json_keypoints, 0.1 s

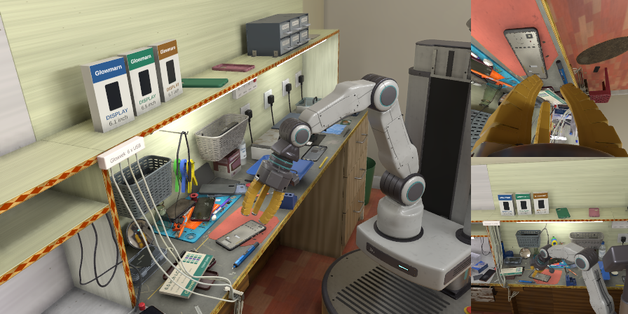R 561 -103 88, 52 -11 -85, -22 94 -26, 37. Camera 1126 675 682, -51 -76 -40, -81 58 -8
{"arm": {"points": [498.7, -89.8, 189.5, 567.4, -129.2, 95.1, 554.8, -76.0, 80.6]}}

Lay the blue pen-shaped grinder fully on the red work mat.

{"arm": {"points": [538.9, -76.3, 178.2, 599.2, -111.0, 76.6, 583.8, -59.4, 64.8]}}
